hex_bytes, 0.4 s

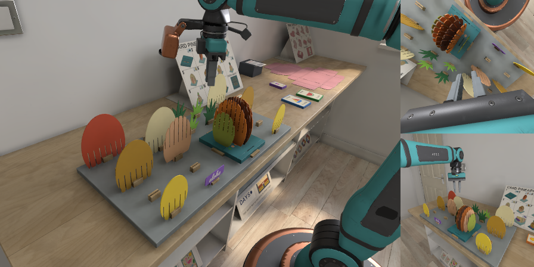R 45 251 692, 0 100 1, 16 1 -99, 20. Camera 520, 3 53 84, 100 -6 0

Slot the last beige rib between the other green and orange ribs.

5AA8E28D07F67F44A0D09
